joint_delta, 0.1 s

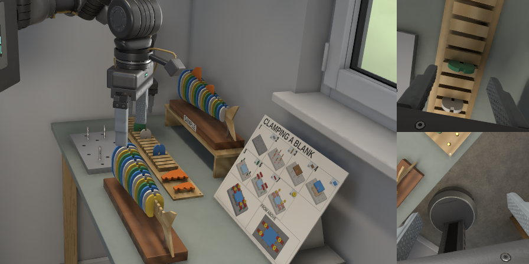R joints 129 21 -129 85 -71 38 148, 581 -252 442, 0 0 -100, 0 -100 0, 110. L joints 86 82 -123 71 -58 4 26, 310 749 110, -7 12 -99, 84 55 0, 65. Torso joints 835. Base. Camera 870 -1209 835, -16 92 -37, 98 19 7

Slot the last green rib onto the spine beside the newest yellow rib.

R500499500499500501499500 L453476492481548514523500 B500500500
